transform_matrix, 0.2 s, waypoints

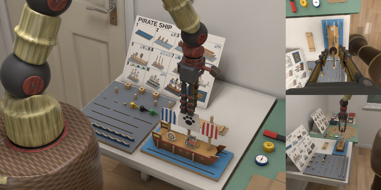R 541 -164 215, 0 -1 -100, -98 -20 0, 39. Base. Camera -508 -922 1207, 59 55 -59, 67 -74 -2
matrix: 0.198 -0.980 0.000 0.541 -0.980 -0.198 -0.005 -0.164 0.005 0.001 -1.000 0.215; gripper: 0.039
base: 0.000 0.000 0.000

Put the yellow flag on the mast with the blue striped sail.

matrix: 0.198 -0.980 -0.001 0.542 -0.980 -0.198 -0.006 -0.164 0.006 0.002 -1.000 0.234
